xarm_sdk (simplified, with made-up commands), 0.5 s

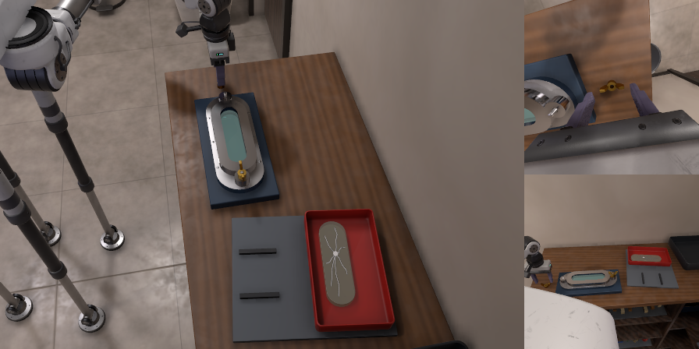R 596 222 53, 0 0 -100, -29 96 0, 64. Camera 813 -803 990, -6 60 -80, 99 10 1
arm.set_servo_cartesian([595.9, 222.4, 53.5, 180.0, -0.1, -163.0])
arm.set_gripper_position(494)

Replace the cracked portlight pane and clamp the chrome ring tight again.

arm.set_servo_cartesian([598.4, 223.0, 29.9, 179.9, 0.0, -166.1])
